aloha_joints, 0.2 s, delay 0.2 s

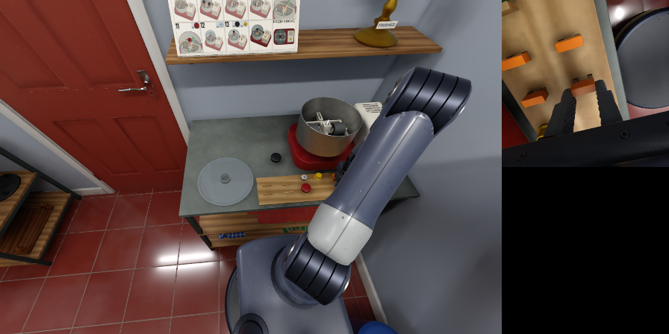R joints 41 51 97 -1 32 -129, 371 -275 38, -1 0 -100, -100 2 1, 27. Torso joints 539. Base. Camera 13 145 773, 57 -6 -82, -11 -99 0
[0.720, 0.899, 1.692, -0.014, 0.563, -2.259, 0.24, 0.539, 0.000, 0.000, 0.000]

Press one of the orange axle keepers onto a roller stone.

[0.678, 0.756, 1.693, -0.017, 0.702, -2.216, 0.15, 0.539, 0.000, 0.000, 0.000]
